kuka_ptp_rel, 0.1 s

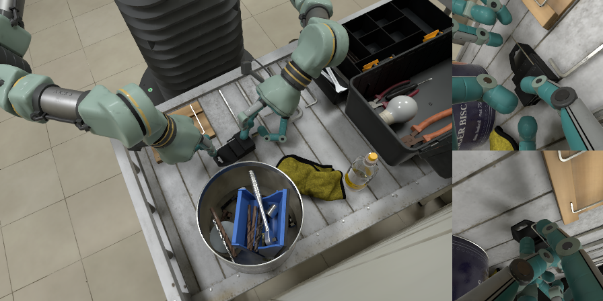R joints 73 34 -77 84 -119 95 74, 549 -133 47, -4 32 -95, -56 78 28, 29, tips 0 31 131, 13 13 155, -16 8 155. L joints 40 13 -32 84 -136 91 169, 551 -28 36, 10 -78 -62, -92 16 -35, 9, tips 0 0 146, 16 -10 109, -16 -9 108. Torso joints 207. Base. Camera 858 -147 643, -43 9 -90, 44 89 -12

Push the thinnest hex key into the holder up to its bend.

R: GRIP(20.7)
R: SET_thumb({thumb_x 0.0, thumb_y -7.2, thumb_z 4.9})
R: SET_index({index_x -1.3, index_y -2.0, index_z -7.0})
R: SET_middle({middle_x 3.6, middle_y -1.2, middle_z -7.0})
L: GRIP(22.6)
